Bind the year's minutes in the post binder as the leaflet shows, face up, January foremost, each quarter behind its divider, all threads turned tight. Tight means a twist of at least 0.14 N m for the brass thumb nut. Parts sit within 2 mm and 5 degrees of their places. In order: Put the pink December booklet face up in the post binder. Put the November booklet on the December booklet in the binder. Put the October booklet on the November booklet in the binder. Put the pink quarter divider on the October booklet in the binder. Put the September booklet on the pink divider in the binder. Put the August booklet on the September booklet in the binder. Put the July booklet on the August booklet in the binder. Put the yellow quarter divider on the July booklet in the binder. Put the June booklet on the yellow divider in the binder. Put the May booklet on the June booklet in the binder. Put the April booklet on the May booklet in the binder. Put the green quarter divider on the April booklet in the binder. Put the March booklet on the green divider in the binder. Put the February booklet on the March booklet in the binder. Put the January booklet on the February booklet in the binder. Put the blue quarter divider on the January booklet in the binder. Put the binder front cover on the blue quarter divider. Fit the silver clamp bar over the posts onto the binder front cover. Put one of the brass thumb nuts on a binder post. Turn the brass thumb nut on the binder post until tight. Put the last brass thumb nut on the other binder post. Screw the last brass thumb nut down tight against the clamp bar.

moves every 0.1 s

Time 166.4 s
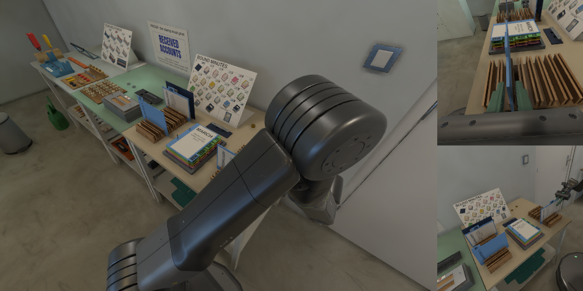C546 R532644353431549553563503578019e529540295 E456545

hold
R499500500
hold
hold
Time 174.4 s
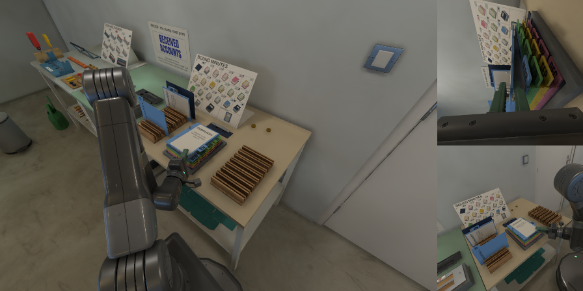C546 R465652388516506599510599492013e432563358 E456545

R507495468
R505486476
R503475485501500499506
R498463494501497496500
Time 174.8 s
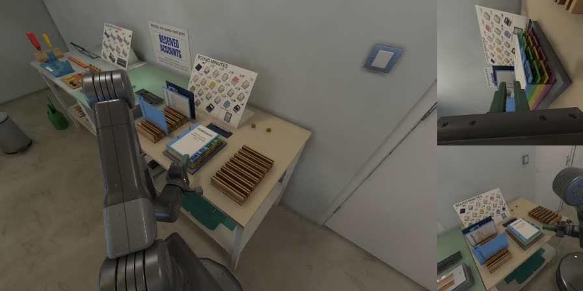C546 R467646376516506599510599492013e430562357 E456545

R493456502501493492500
R487453512502489486500
R481454522502484481500
R478460535502479476500
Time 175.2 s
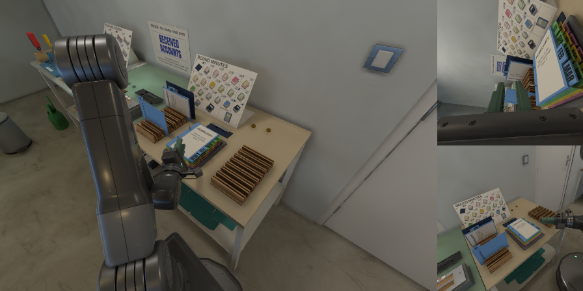C546 R462628382501502600529596497019e441537338 E456545

R478468546503476472500
R482482557504474469500
R487494563503473468500
R492501567503474468500
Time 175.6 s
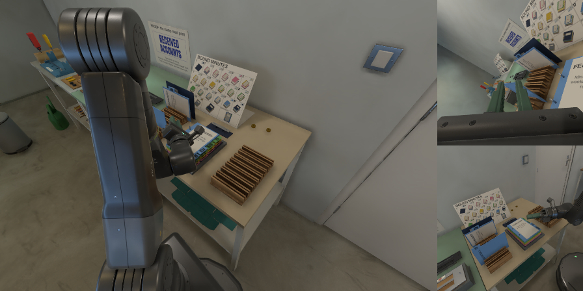C546 R455619401471503596561578516019e459528329 E456545

R494502567503474469500
R496504567503473468500
R499505565503474468500
R506508560503475469500
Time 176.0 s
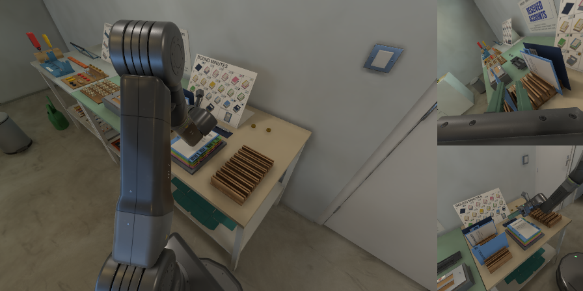C546 R452620433439523576578539550019e470534336 E456545

R512513554502476471500
R521521546502480475500
R525528538502484480500
R523531529501489487500
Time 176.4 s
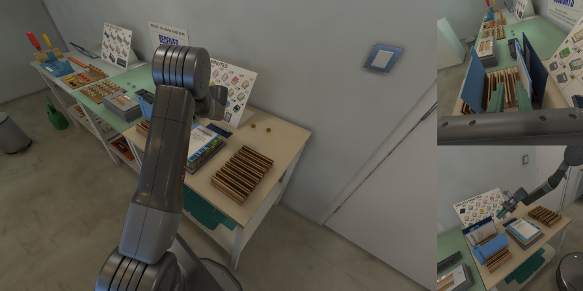C546 R458626452432543559569511571019e481548348 E456545

R518529520500493492500
R511520511500497496500
R505511505
R501505501
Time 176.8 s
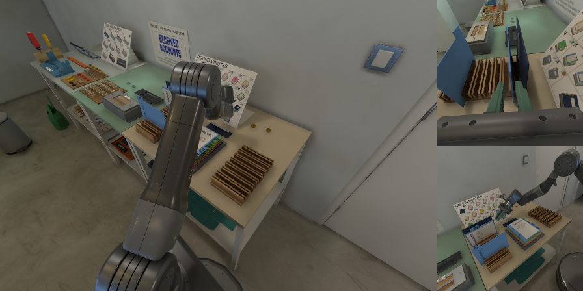C546 R464637460432550553563504578019e486558354 E456545

hold
hold
hold
R494503503
R487507508
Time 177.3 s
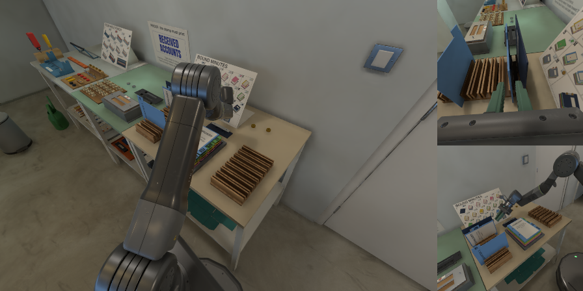C546 R464637460432550554563504577019e485559355 E456545

R479513513501499500500
R477515516
R481513514
R487508509500501500482
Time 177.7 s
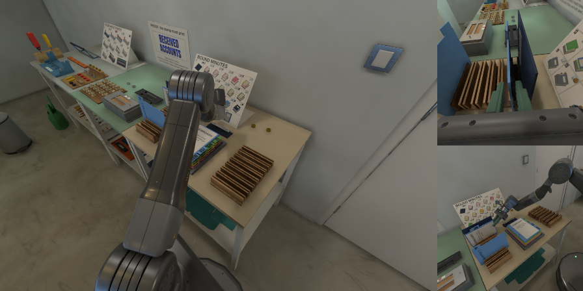C546 R455644467431549553563503578019e481566360 E456545

R493503504
hold
hold
R500498498
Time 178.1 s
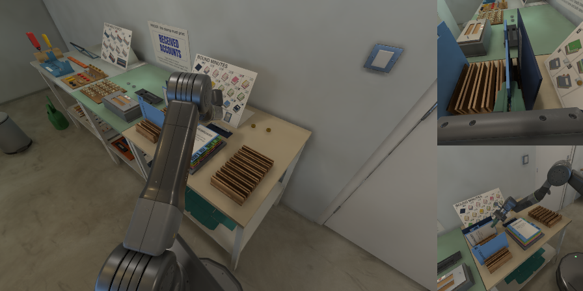C546 R453645468432550554563503577004e480567361 E456545

R500494498
R501485499
R501467499
R501451499
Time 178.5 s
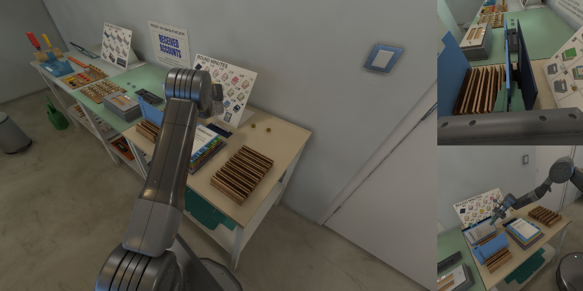C546 R454636468432550554563503577004e480564359 E456545

R501439500
R502435500
R502433500
R503436498
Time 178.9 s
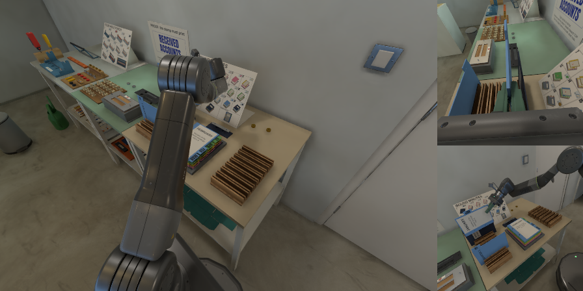C546 R454609469432550553563503577004e480553353 E456545

R505447494500501502500
R507461488500503504500
R508481477500506509500
R508496466500510514500
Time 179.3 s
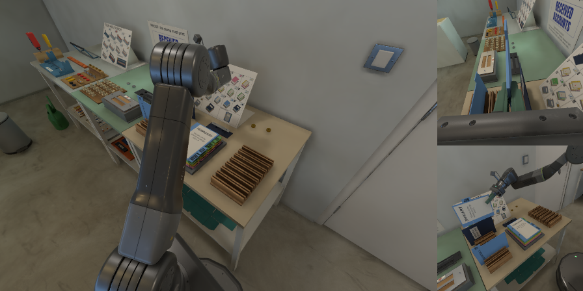C546 R457596462431544558568510573004e480544345 E456545

R507505455499516520500
R506508447497520524500
R504510442496523528500
R501510441497525530500
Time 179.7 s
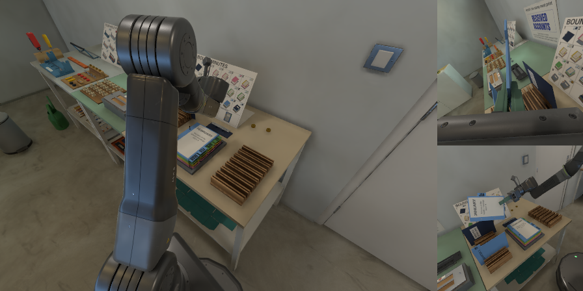C546 R460600440440522577577540549004e475531330 E456545

R499509441497526531500
R498507443496526531500
R497505446496525532500
R496504448497525532500
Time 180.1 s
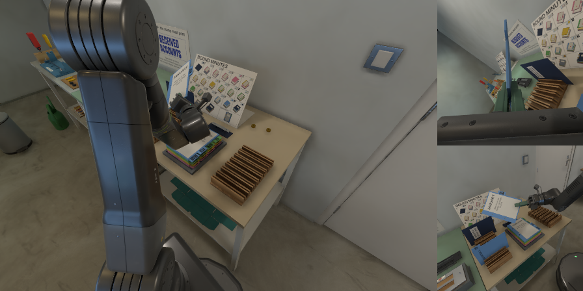C546 R460602419464506593567571522004e463522319 E456545

R497509450497526531500
R499517453497525530500
R503529460498523528500
R507538468498521525500
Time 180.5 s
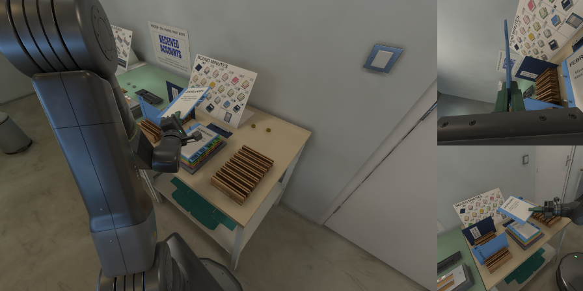C546 R461612398502502600529596497004e450521315 E456545

R510544476498516520500
R512546482499511514500
R511548488500506509500
R509548492500503504500
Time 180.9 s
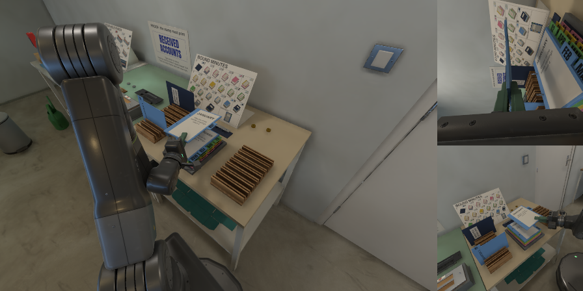C546 R466632390516506599510599493004e441534335 E456545

R506544495
R502537497
R500524498
R500512499501500500500
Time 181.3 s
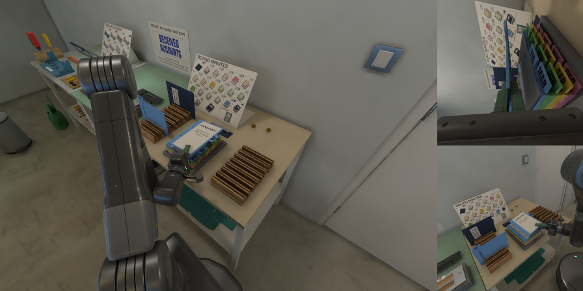C546 R467646389517506598510599492004e437553353 E456545

R500503499
hold
hold
R498499501
R496499503
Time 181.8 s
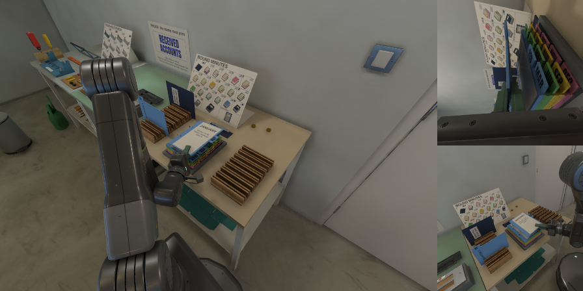C546 R467646389517506598510599493004e436555354 E456545

R493499506
R491499508
R491499508
R493499507
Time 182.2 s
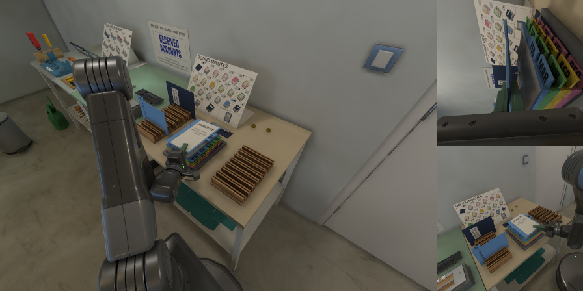C546 R464646393517506598510599493004e434554352 E456545

R495501504
R498503501
R500504499
R500504499
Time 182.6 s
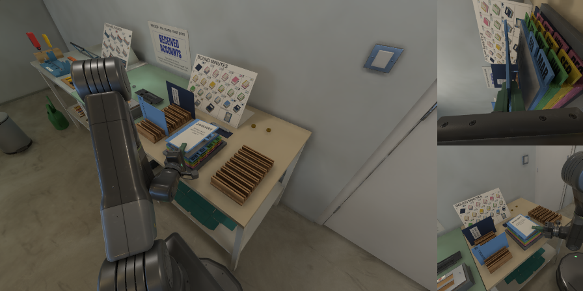C546 R463648394517506598510599493004e433555353 E456545

R500504499
R500504499
hold
R500501499
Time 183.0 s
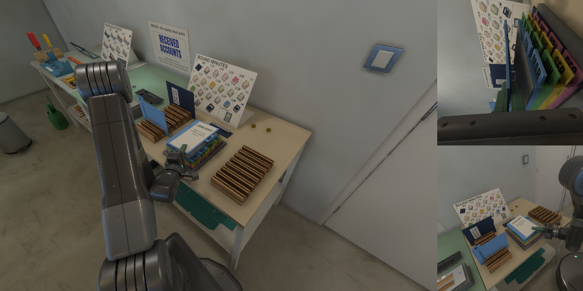C546 R463650394517506598510599493004e432557354 E456545

hold
hold
hold
R500501499
R500503499500500500510
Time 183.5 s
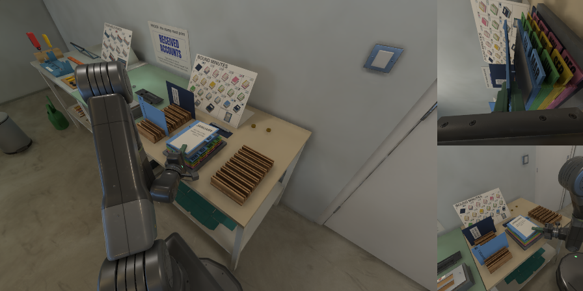C546 R463650395517506598510599493004e432558355 E456545

R500502499500500500509
hold
hold
hold
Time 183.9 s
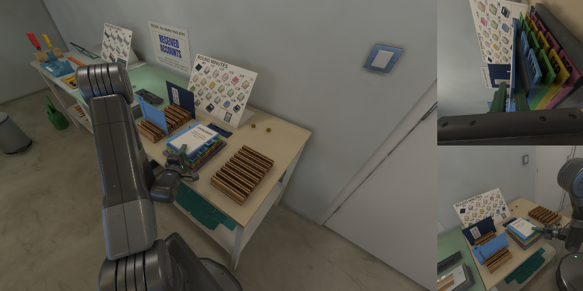C546 R463651395517506598509599492013e432558355 E456545

hold
R500499498
R501499494
R502499488
R505498479
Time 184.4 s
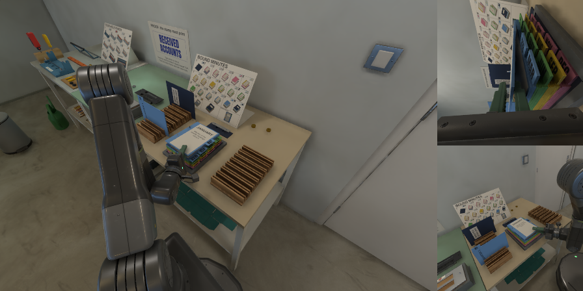C546 R463651393517506598510599492013e431559355 E456545

R507498471
R507497467
R507496467
R505489475
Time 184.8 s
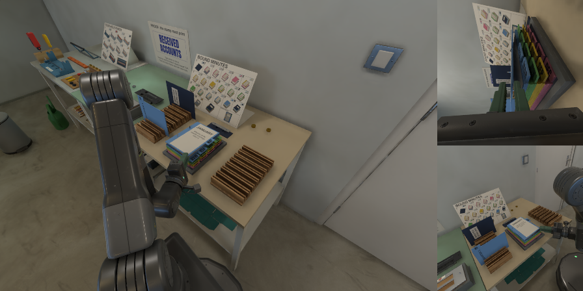C546 R466650380517506598509599492013e429565358 E456545

R503481485501499499506
R498472494501497496500
R493466502501493492500
R485462511502488486500
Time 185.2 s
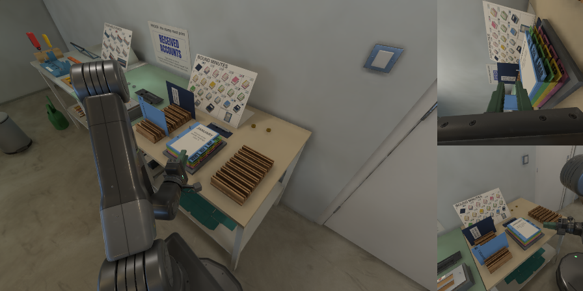C546 R465640377512505599516599494019e432554352 E456545

R478463518502484481500
R472469527503480475500
R469476534503476471500
R469486540503474469500
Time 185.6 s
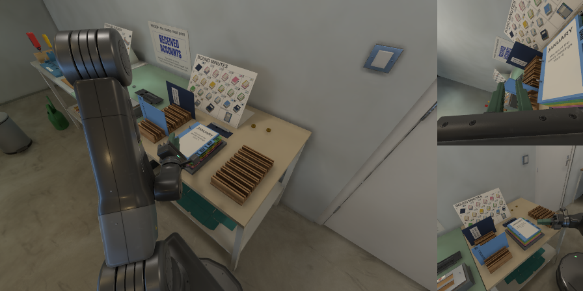C546 R454627388485501599548587506019e445535337 E456545

R471495542503473469500
R472501543503473468500
R474502543503473468500
R475503542503473468500
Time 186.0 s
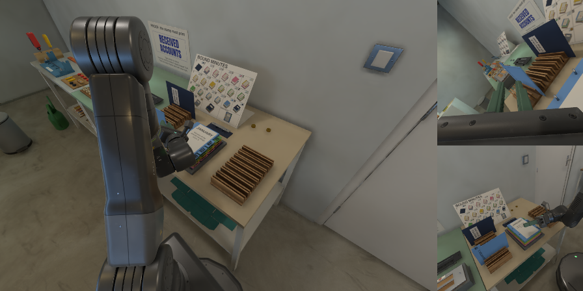C546 R442626407451512587575557534019e457531333 E456545

R478504541503474468500
R485506537503475469500
R493509531502476471500
R502514524502479475500
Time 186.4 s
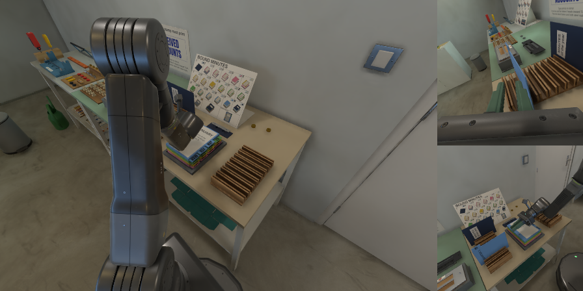C546 R435628422433535566574521564019e464532335 E456545

R507518518502483479500
R509519512501489486500
R507517507500493492500
R505512504500497496500
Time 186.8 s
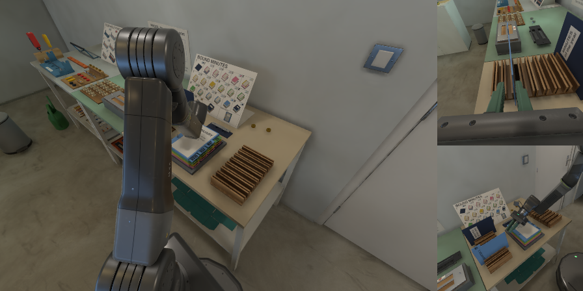C546 R438636428431549554564504577019e469537340 E456545

R502507502
hold
hold
hold
R494504503
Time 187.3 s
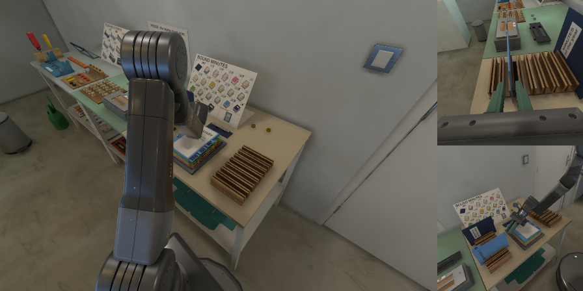C546 R439638429432550554563503577019e469538341 E456545

R488508508
R482513513
R479514515
R481512513
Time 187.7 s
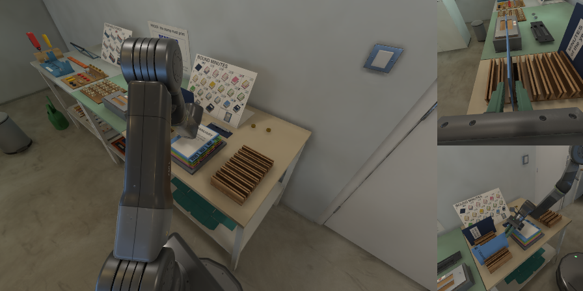C546 R432643434432550553563503578019e465543347 E456545

R487508509500500500482
R494503504
hold
hold
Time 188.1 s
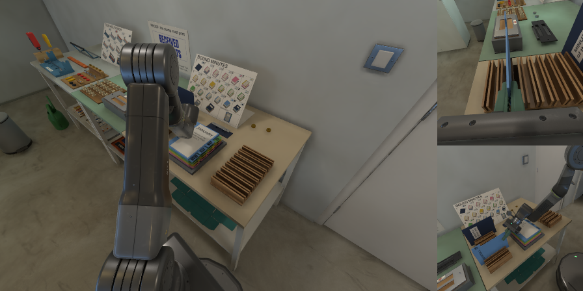C546 R428645437432550553563504578003e463546349 E456545

R500498498
R500494498
R500486499
R501468499
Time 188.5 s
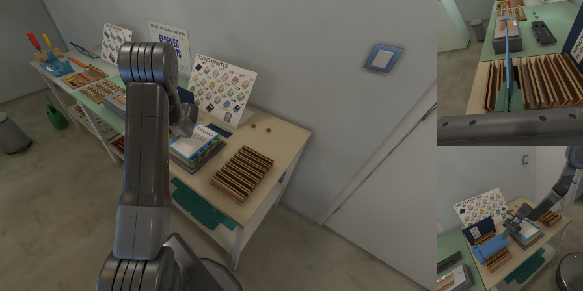C546 R429643437432550553563503577002e463544348 E456545

R501451500
R502439500
R502435500
R502433500
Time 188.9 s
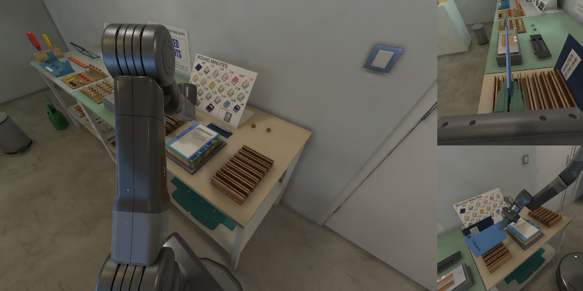C546 R429623438432550553563503577002e465533336 E456545

R503436499
R506447495501501502500
R509462491501503504500
R514482485500507509500
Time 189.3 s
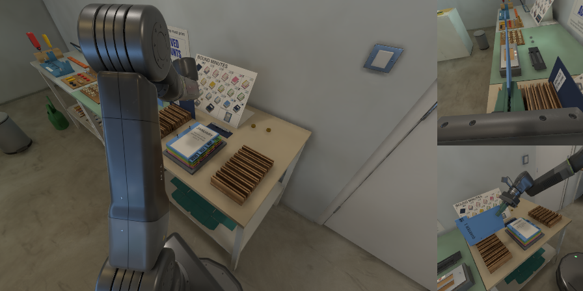C546 R432598436432548555565505576002e466526325 E456545

R518497479499511514500
R521506472498516520500
R522508467498520525500
R522510465497523528500
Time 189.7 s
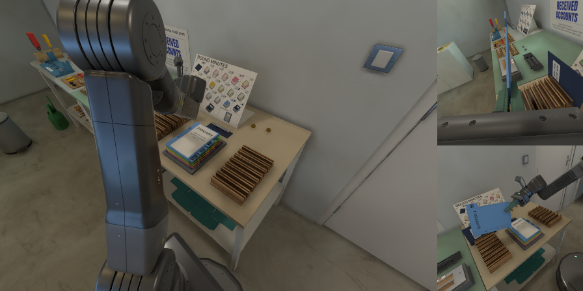C546 R440598426434531569575526560002e466522318 E456545

R521510465497525530500
R520509466496526531500
R519508467496526531500
R517512469497526531500
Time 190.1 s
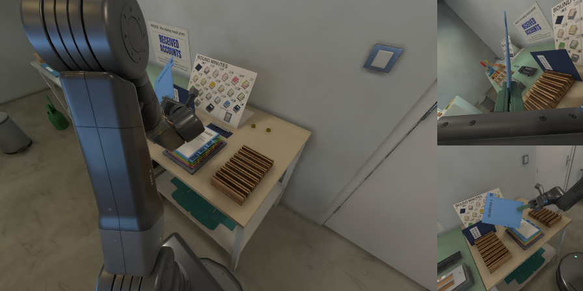C546 R450602411455509589572563529002e461519313 E456545

R516517471497526531500
R516524473497526531500
R516531475497526531500
R516537477497524528500
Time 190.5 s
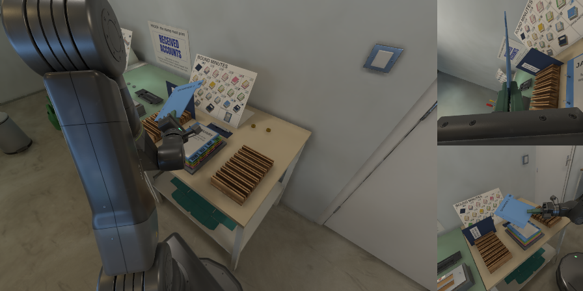C546 R456610401485501599547588506002e450522319 E456545

R517539479498521525500
R517539481498516520500
R515540484499511514500
R512541488500507508500
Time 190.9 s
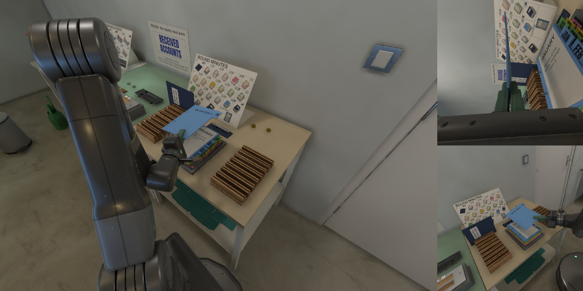C546 R465629392514505599513599493002e441534335 E456545

R509541491500503504500
R506536494500501502500
R503528497
R501517499
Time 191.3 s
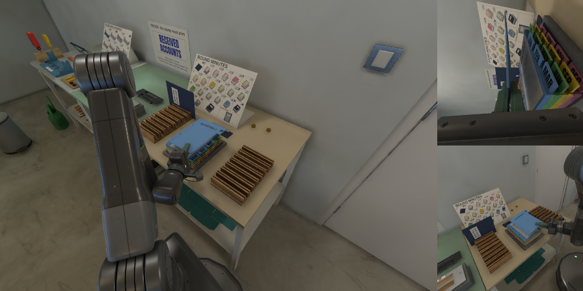C546 R467644389517506598509599493002e437552352 E456545

R500508499
hold
hold
hold
R498499501
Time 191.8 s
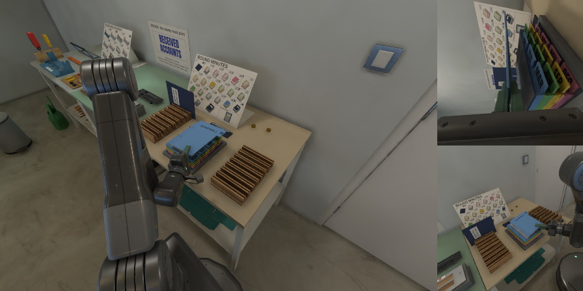C546 R467646389517506598509599493002e436555354 E456545

R496499503
R493499506
R491499508
R491499508
